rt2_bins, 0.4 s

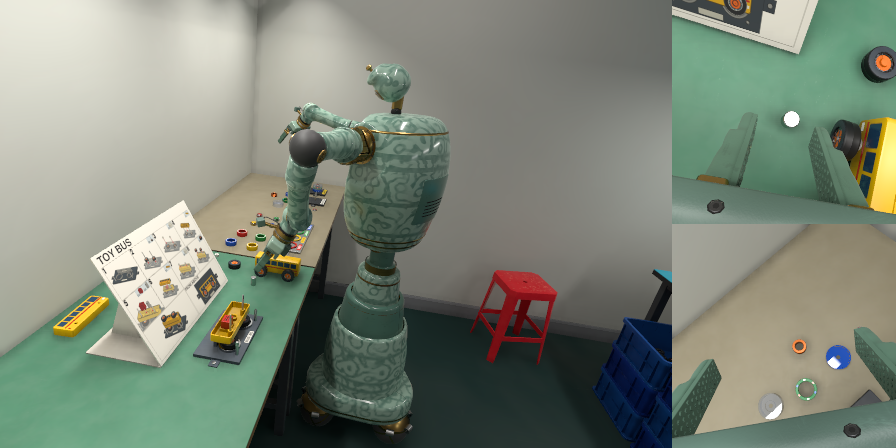R 749 -169 327, 64 3 -77, 4 -100 0, 110. L 152 498 88, 41 30 -86, 60 -80 0, 44. Base. Camera -733 1274 720, 57 -74 -37, -76 -64 12

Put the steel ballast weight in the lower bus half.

0 128 128 128 128 128 128 0 127 119 128 128 128 118 153 128 128 128
